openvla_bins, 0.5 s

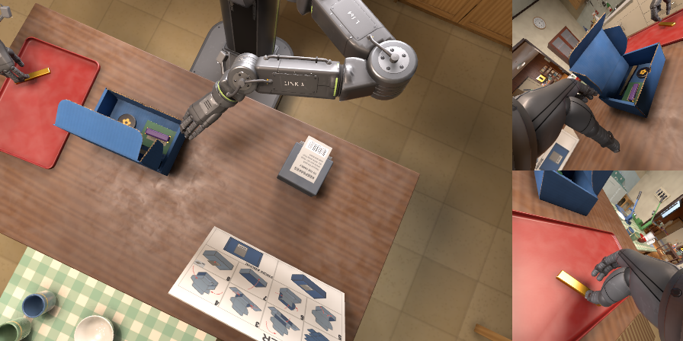R -687 -295 1034, 0 13 99, 29 95 -12, 26, tips 12 20 104, 20 59 105, 6 59 105, -8 33 56, -18 32 50. L -141 -131 895, -18 23 96, 83 -48 27, 81, tips 13 11 103, 18 -88 104, 4 -89 105, -10 -90 102, -24 -87 86. Base. Camera 1047, 1 -13 -99

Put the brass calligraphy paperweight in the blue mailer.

128 131 149 128 126 123 84 128 128 128 128 128 128 128 128 128 128 128 128 128 128 128 128 128 128 128 128 128 255 128 128 128 128 128 128 128 128 128 128 128 128 128 128 128 128 128 128
